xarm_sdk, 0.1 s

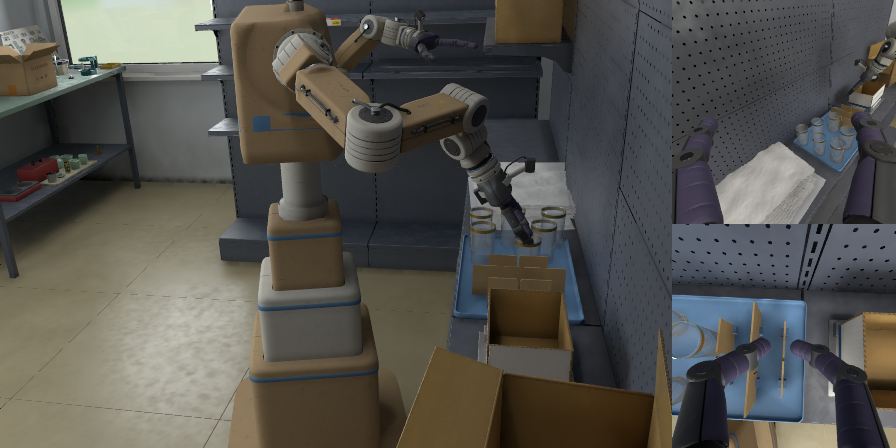R 438 -430 168, 52 -11 -84, -25 -97 -2, 18, tips 0 -21 145, 0 14 145. L 421 204 425, 54 -83 -13, -84 -53 -11, 126, tips 0 75 146, 0 -74 147. Base. Camera 30 -1646 723, 3 92 -38, 100 -5 -5
right.set_servo_cartesian([438.2, -429.8, 168.1, -178.3, -32.4, -15.3])
right.set_gripper_position(124)
right.move_thumb(0.0, -21.4, 145.0)
right.move_index(0.0, 13.7, 144.7)
left.set_servo_cartesian([420.9, 204.4, 424.8, -142.0, -80.2, -95.3])
left.set_gripper_position(850)
left.move_thumb(0.0, 74.6, 146.0)
left.move_index(0.0, -74.1, 146.5)
base.move(0.0, 0.0, 0.0)

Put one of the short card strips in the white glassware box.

right.set_servo_cartesian([439.9, -431.3, 144.3, -179.8, -32.9, -15.3])
right.set_gripper_position(159)
right.move_thumb(0.0, -21.7, 145.7)
right.move_index(0.0, 19.9, 146.3)
left.set_servo_cartesian([420.5, 204.3, 425.0, -141.5, -80.2, -95.9])
base.move(0.3, -0.1, 0.0)
